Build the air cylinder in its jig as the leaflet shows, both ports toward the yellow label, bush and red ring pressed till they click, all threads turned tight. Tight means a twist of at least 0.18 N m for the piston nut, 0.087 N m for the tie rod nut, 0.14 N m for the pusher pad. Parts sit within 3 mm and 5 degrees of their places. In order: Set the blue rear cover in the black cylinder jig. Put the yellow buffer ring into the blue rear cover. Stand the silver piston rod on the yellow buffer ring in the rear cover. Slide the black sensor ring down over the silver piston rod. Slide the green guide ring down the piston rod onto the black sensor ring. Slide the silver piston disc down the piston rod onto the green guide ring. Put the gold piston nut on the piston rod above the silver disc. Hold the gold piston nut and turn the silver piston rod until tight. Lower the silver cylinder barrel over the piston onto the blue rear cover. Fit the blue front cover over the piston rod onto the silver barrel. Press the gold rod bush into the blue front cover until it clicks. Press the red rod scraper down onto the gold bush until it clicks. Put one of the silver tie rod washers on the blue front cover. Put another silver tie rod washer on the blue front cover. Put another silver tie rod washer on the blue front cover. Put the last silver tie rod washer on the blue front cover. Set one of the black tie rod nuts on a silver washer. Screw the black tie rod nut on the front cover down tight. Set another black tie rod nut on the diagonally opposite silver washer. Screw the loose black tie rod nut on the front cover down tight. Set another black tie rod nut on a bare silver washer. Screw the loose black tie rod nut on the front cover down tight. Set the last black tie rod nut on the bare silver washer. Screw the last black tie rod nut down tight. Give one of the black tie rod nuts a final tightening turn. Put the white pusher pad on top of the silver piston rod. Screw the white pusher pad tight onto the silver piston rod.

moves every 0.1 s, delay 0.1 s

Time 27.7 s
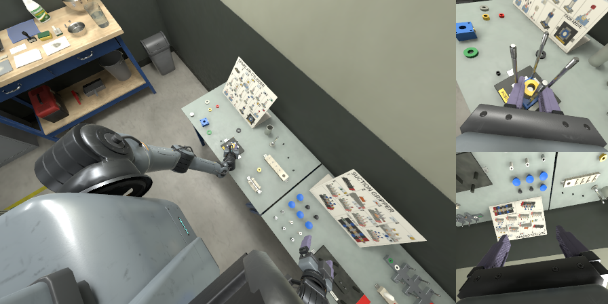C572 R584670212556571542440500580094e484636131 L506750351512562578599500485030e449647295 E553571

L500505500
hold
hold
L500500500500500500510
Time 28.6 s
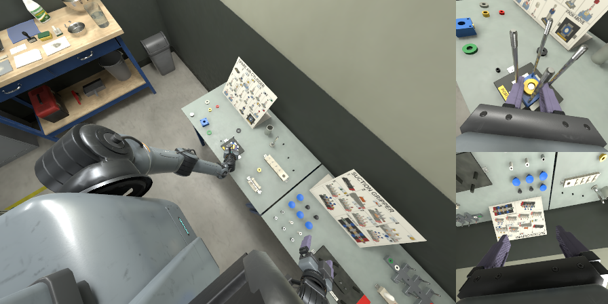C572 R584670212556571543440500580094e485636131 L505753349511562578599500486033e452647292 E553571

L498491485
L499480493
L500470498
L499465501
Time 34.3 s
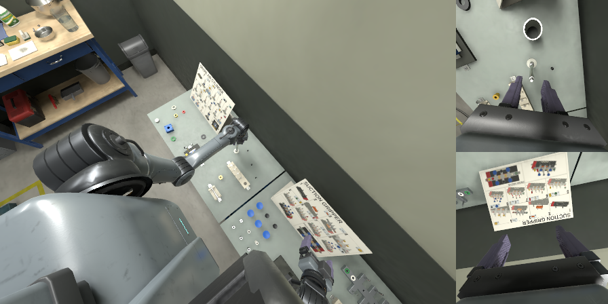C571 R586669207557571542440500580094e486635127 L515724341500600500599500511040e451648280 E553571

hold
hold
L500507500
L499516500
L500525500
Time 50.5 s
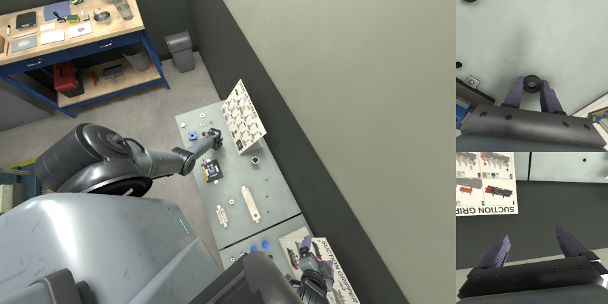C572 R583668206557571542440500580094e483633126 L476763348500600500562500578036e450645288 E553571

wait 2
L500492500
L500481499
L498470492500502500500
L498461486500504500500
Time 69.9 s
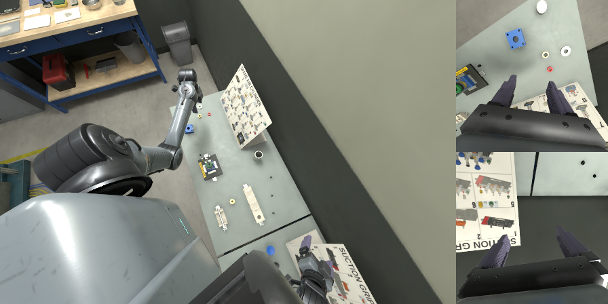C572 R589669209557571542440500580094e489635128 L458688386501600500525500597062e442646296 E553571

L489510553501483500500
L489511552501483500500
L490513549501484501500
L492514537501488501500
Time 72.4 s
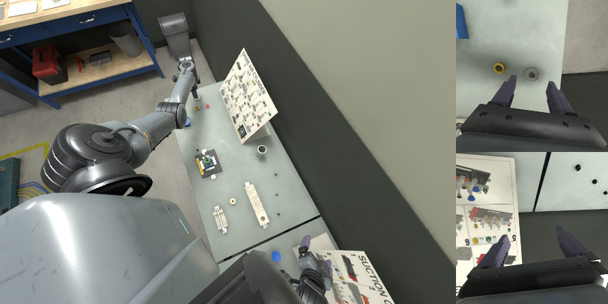C572 R587673206556571543439500580094e487635125 L447701413500600500487500599062e446625325 E553571

R500511500e502518498 L500511500e500519498
hold
hold
hold
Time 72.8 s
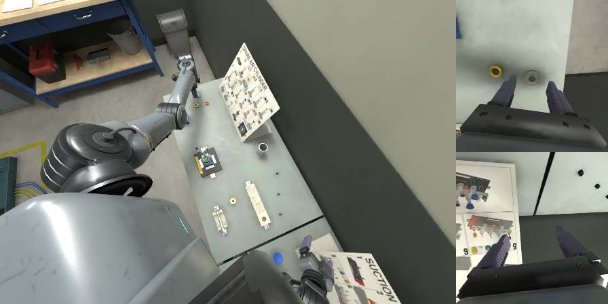C572 R587669206556571543440500580094e487635125 L448698413500600500488500599062e446626325 E553571

hold
hold
L500508500
L500516500
L500517500
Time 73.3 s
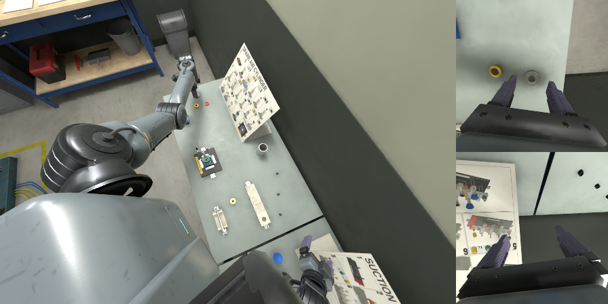C572 R587670206556571543440500580094e487635125 L448699413500600500488500599062e446625325 E553571

L500515500
L500508500
L500502500
hold
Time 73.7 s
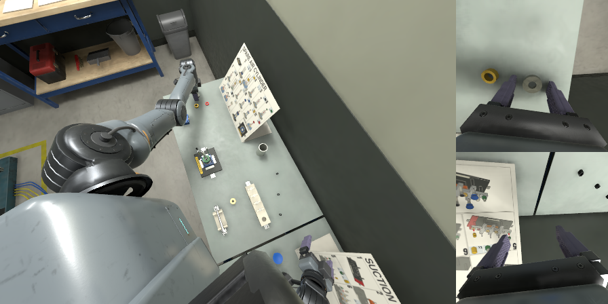C572 R587670206556571543440500580094e487635125 L448705413500600500488500599062e446624327 E553571

L500501500500500501465
hold
hold
hold
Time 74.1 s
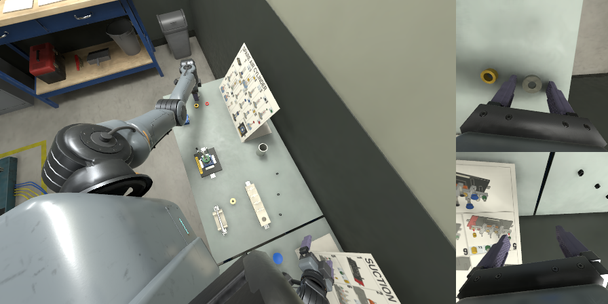C572 R587670206556571543440500580094e487635125 L448706413500600500488500599062e447623327 E553571

hold
hold
hold
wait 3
R500498500 L500498500
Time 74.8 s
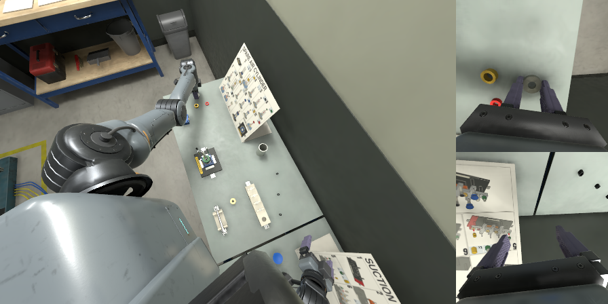C572 R587670206556571543440500580094e487635125 L448706413500600500488500599036e447623327 E553571

R500493500e500493500 L500493500e500493500
R500486500e500485500 L500486500e500484501
R500480500e500480500 L500479501e500479500
R500475500e502479499 L500475500e500481498
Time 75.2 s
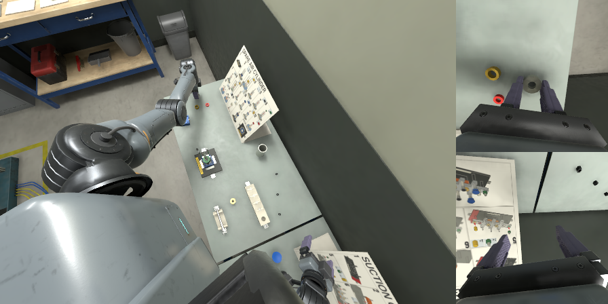C571 R587667209556571543440500580094e487634129 L448702417500600500488500599036e447622331 E553571

R500474500e503479499 L500474499e500481498
R500477500e501479499 L500477500e500480500
R500480500e500480500 L500480501e500479501
R500481500e499480500 L500481501e500480501
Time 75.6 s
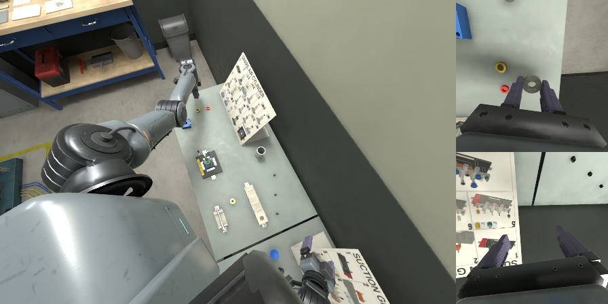C571 R586671206556571543440500580094e488640124 L447707413500600500487500599036e446629326 E553571

R500480500e500480500 L500480500e500480500
R500480500e500480500 L500480499e500480500
R500481500e500480500 L500480500e500480500
R500482500e499480501 L500481500e500480500
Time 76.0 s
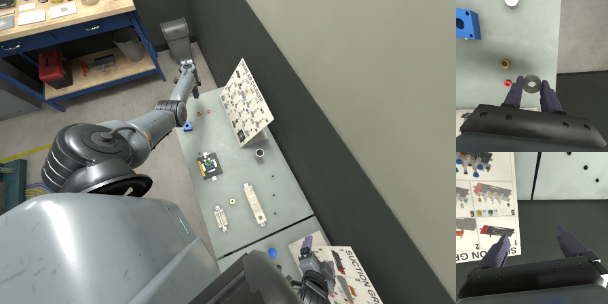C572 R591670207556571543440500580094e492639126 L452706415500600500488500599036e451628329 E553571

R500484500e498480501 L500484500e500478501
R500489500e497483502 L500489500e500480503
hold
hold
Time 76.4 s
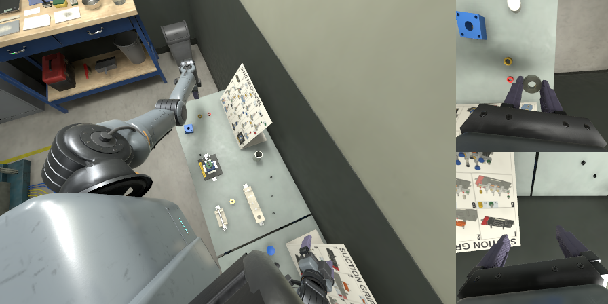C571 R589670208556571543439500580094e490636126 L449705415500600500487500599036e448623329 E553571

hold
hold
hold
L501492494500503500500
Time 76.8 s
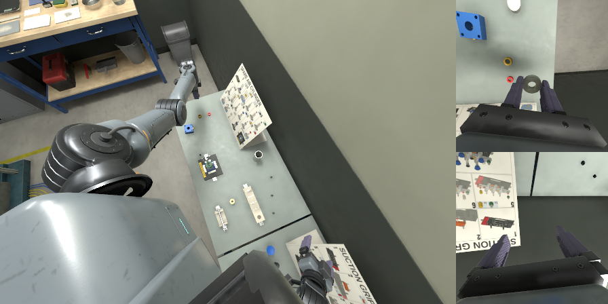C571 R589670208556571543439500580094e490636126 L449705415500600500487500599036e448623329 E553571

L503485485500505500500
L506482470500509500500
L509480458499514500500
L511482450499517500500
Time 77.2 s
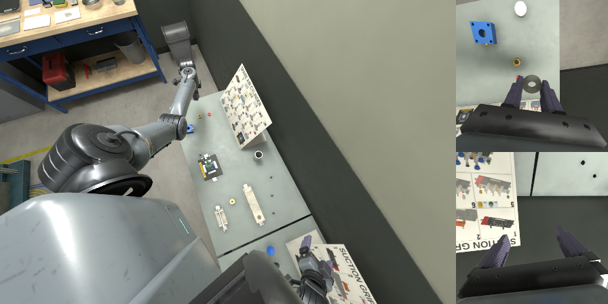C571 R589670208556571543439500580094e490636126 L451699406500600501498499600036e447633319 E553571

L511484448499518500500
L511485446499518499500
L511486446499518499500e485517456
L511488446499518500500e484513458
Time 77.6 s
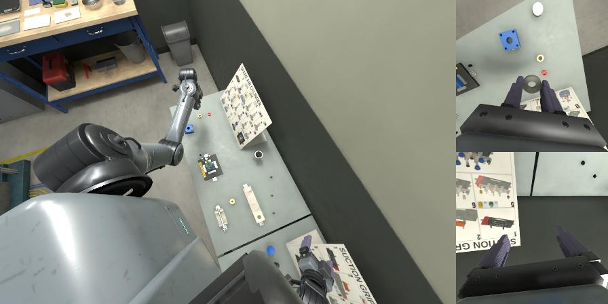C571 R589670208556571543439500580094e490636126 L455691383500600501524499597036e442646297 E553571

L512489446499518500500
L512490446499518500500
L511490446499518500500
L511491446499519500500
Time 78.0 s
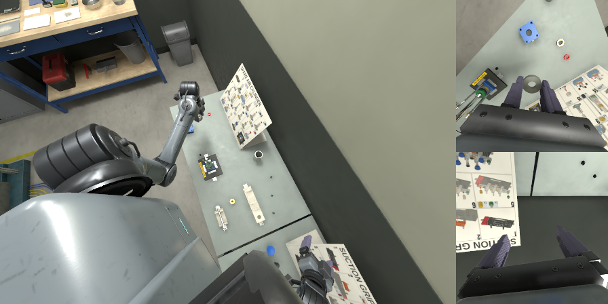C571 R589670208556571543439500580094e490636126 L461686359500600501550500587036e435650278 E553571

L511492446499519500500
L512492445499518500500e481496460
L512492445499518500500e479493462
L511494446499518500500e478491462
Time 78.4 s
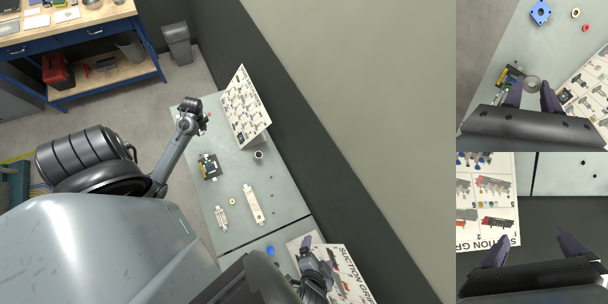C571 R589670208556571543439500580094e490636126 L466683336500600500572500570036e428650259 E553571

L511495446499518499500e477488464
L512496446500518499500e474486468
L511499450500517500500
L508503461499513500500
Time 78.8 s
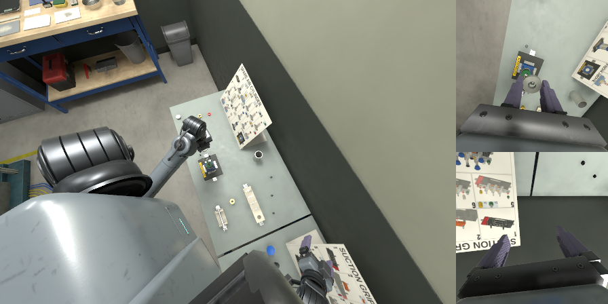C571 R589670208556571543439500580094e490636126 L471681312500600501588500548036e417645244 E553571

L506505475499509499500
L503504487
hold
L500500500500501500500
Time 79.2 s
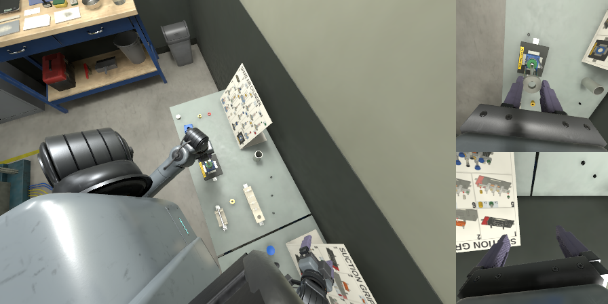C571 R589670208556571543439500580094e490636126 L473682303500600500592500538036e410641239 E553571

hold
L501501500
L501507500
L500514500
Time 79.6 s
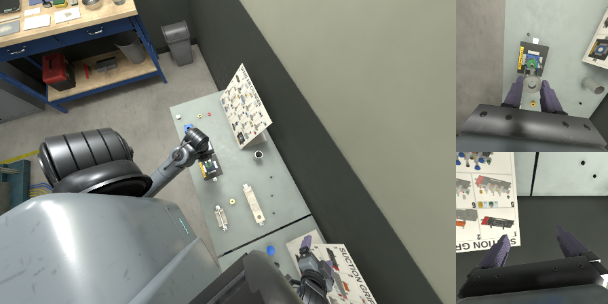C571 R589670208556571543439500580094e490636126 L473683303500600500593500537036e410641239 E553571

L500520500
L500523500
L500524500
L500525500
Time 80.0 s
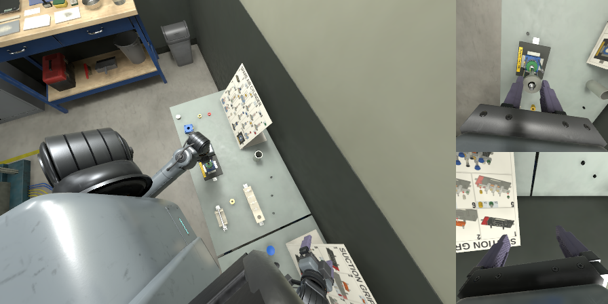C571 R589670208556571543439500580094e490636126 L473692303500600500593500537036e411640238 E553571

L500525500
L500524500
L500521500
L500516500500500500510
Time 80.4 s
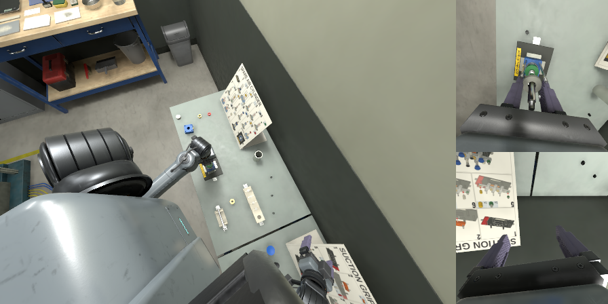C571 R589670208556571543439500580094e490636126 L473703303500600500593500537036e412640237 E553571

L500509500500500500508
hold
hold
hold
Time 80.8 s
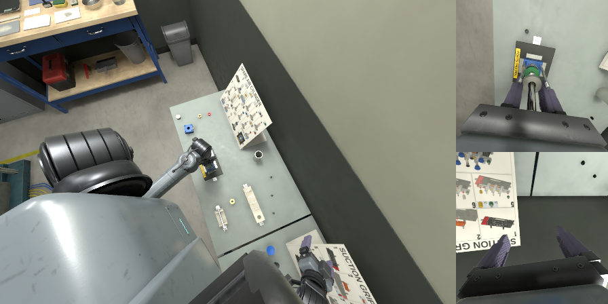C571 R589670208556571543439500580094e490636126 L473706303500600500593500537039e413641236 E553571

hold
hold
hold
L500490500
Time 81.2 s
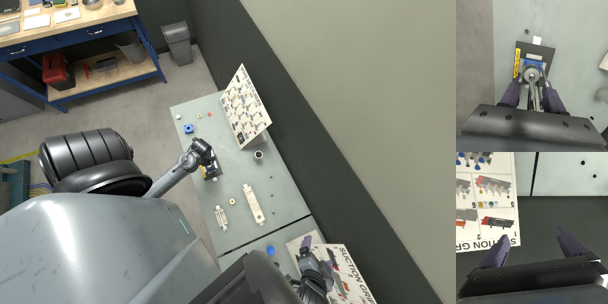C571 R589670208556571543439500580094e490636126 L473706303500600500593500537044e413641236 E553571

L500480500
L500473500
L500469500
L500466500e494500507
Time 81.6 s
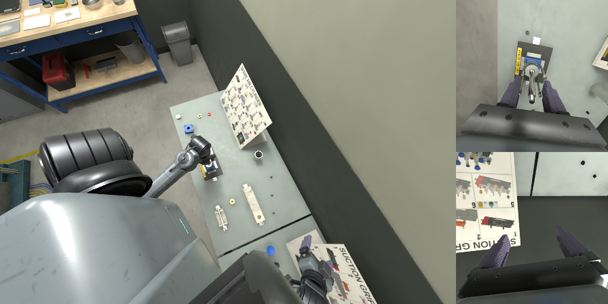C571 R589670208556571543439500580094e490636126 L473697303500600500593500537044e411640237 E553571

L500467501500499500506e495501509
L499473506500497500500e502503507
L498481512500494500500e509506506
L494491525500488501500e518510509
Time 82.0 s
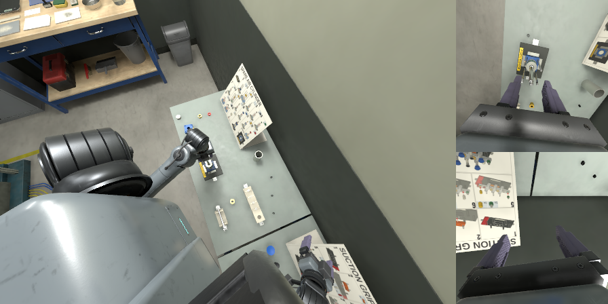C571 R589670208556571543439500580094e490636126 L473684305500600500591500540044e410641239 E553571

L491499539500481501500e524513516
L490505547500477500500e526514522
L488508550500475500500e524513528
L487510551500475500500e521511532
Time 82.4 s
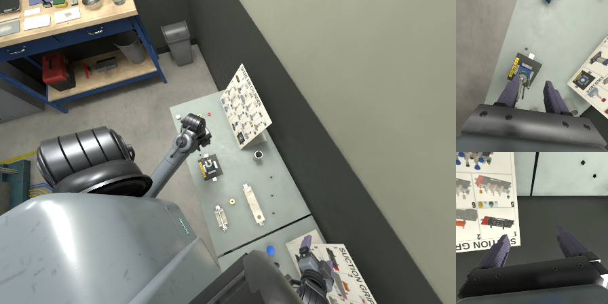C571 R589670208556571543439500580094e490636126 L468684322500600500576500565050e420646245 E553571

L487510551501475500500
L488511551501475501500
L488512551500476501500
L488512551500476501500
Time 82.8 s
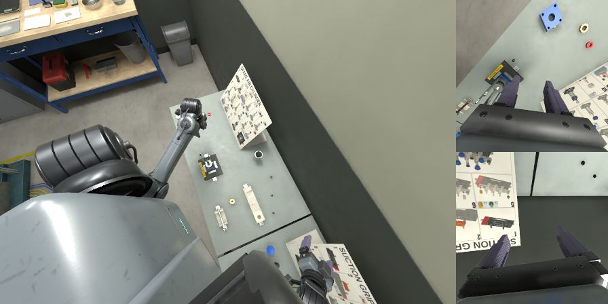C571 R589670208556571543439500580094e490636127 L463689344500600499546501589050e429650260 E553571

L488513550501475500500
L488514550501476500500
L488515550501476501500
L488515550501476501500
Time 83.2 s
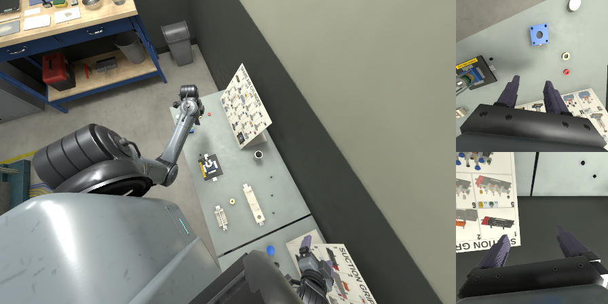C571 R589670208556571543439500580094e490636127 L458695366501600499510501599050e437650278 E553571

L487516549501476501500
L488518547501477501500
L490518543501479500500
L492517532501484500500
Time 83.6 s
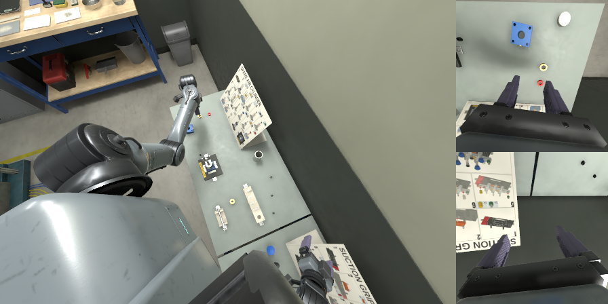C571 R589670208556571543439500580094e490636126 L452702387500600499475501597050e443646297 E553571

L495514520501490501500
L497509509
hold
hold
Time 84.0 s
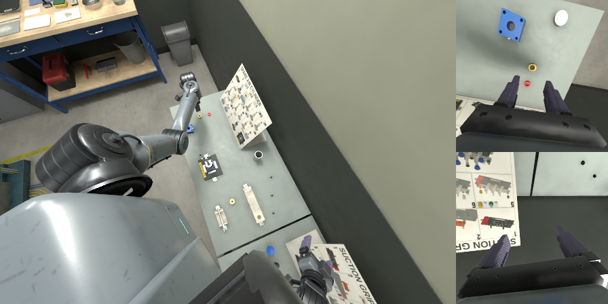C572 R589669209557571542440500580094e489635129 L453707397500600500463500593050e449640309 E553571

L500500500500500500500
hold
L500500500
R500504500e501505500 L500504500e502504501
R500512500e501513500 L500512500e502512501
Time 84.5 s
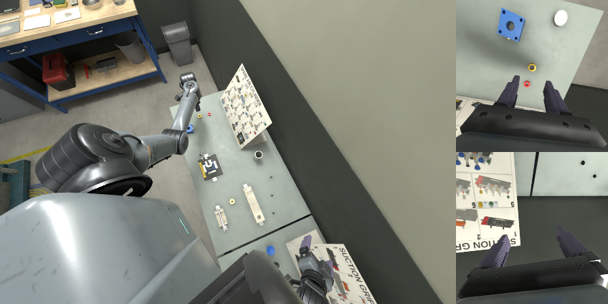C571 R589670208556571543439500580094e490636126 L450707394500600500462500593050e447641307 E553571

R500520500e500519500 L500520500e501519500
R500525500e499521501 L500525499e501521500
R500525500e498521501 L500525500e501521500
R500523500e499520501 L500523501e500521500
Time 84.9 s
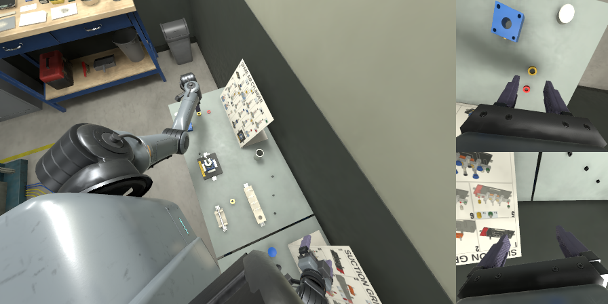C571 R585672206556571543440500580094e486635125 L448709393500600500463500593050e445640306 E553571

R500521500e499520500 L499521500e500520500
R500519500e500520500 L499519499e500520499
R500515500e501520499 L501515500e499520499
R500508500e502516498 L501509500e498516499
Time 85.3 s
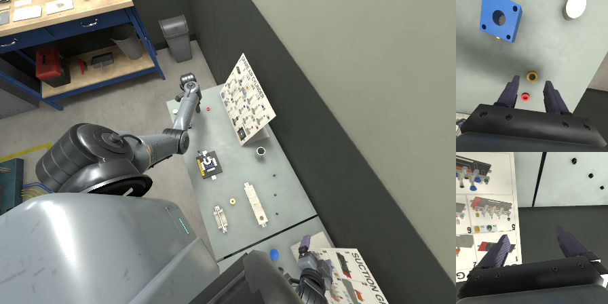C571 R583673205556571543440500580094e483636125 L445710392500600500463500593050e442640305 E553571

hold
hold
R500501500
hold
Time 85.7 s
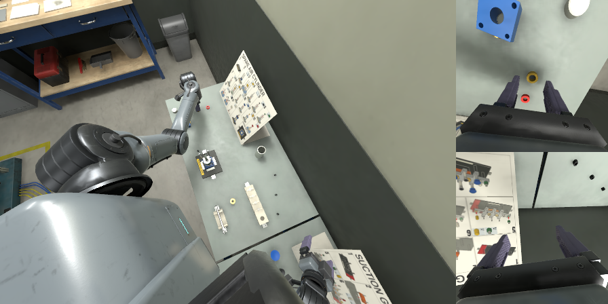C571 R586669211557571542441500581094e486635132 L451706400500600500464500593050e447640313 E553571

hold
L500506500
L499514500
L499519500
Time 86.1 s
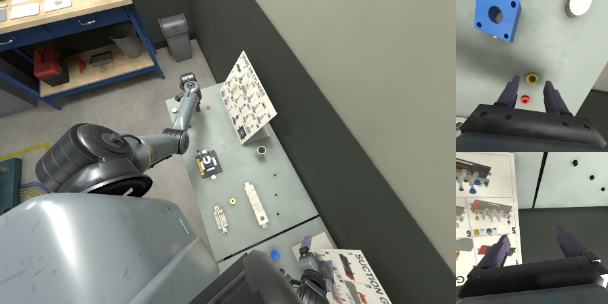C571 R586669211557571542441500581094e486635132 L451708400500600500464500593050e447640313 E553571

L499519500
L500512500
hold
L500501500
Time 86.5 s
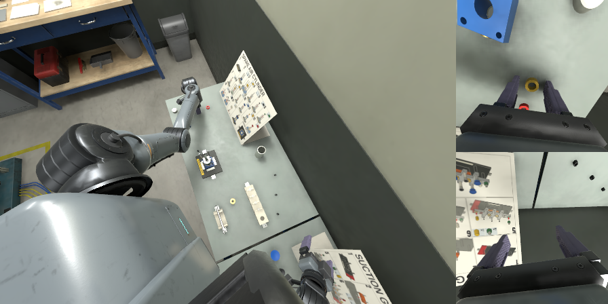C571 R586669211557571542441500581094e486635132 L451715400500600500464500593050e449639314 E553571

L500501500501500500465
hold
L500500500500500500500
hold
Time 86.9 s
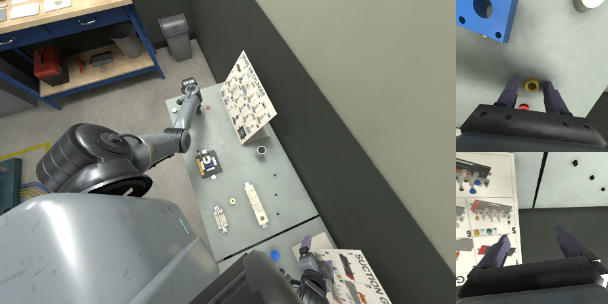C571 R586669211557571542441500581094e486635132 L451715400500600500464500593050e449639314 E553571

hold
hold
hold
hold
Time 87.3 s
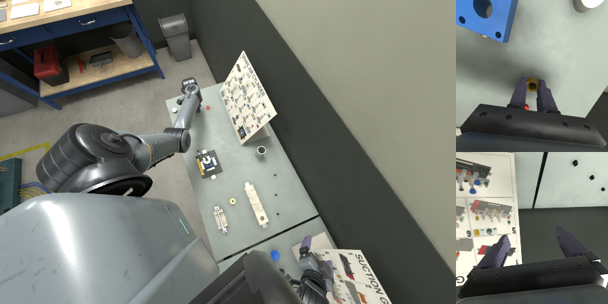C571 R586669211557571542441500581094e486635132 L451715400500600500464500593024e449639314 E553571

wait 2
L501492498
L503484495500499499500
L510479485501497495500
L517476474503495492500
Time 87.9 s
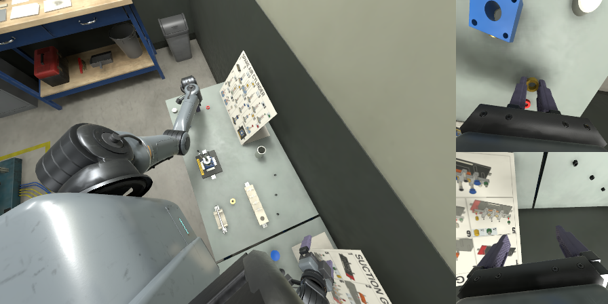C571 R586669211557571542441500581094e486635132 L452710399502600501463500593024e448640312 E553571

L522476465504493491500
L524477460504491491500
L525478459503491493500
L525480458502491496500
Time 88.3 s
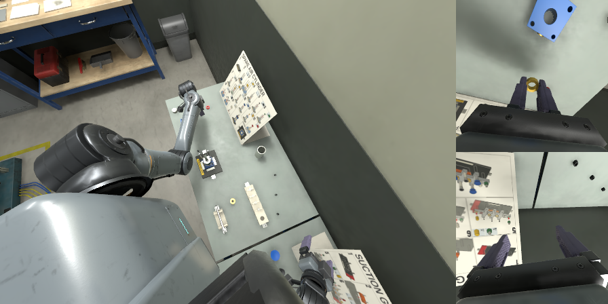C571 R586669211557571542441500581094e486635132 L462699383514599508452499588024e451647294 E553571

L525482457501491497500
L525483457501491497500e479505467
L526484457501491498500
L526485456500491499500
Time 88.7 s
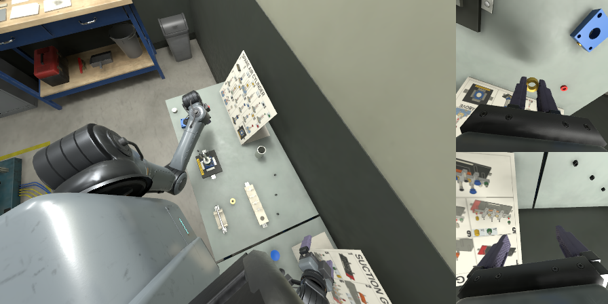C571 R586669211557571542441500581094e486635132 L473691364517598513441499580024e445650276 E553571

L525487456500491499500
L525488456500491499500
L526488455499491499500
L525490455499491499500
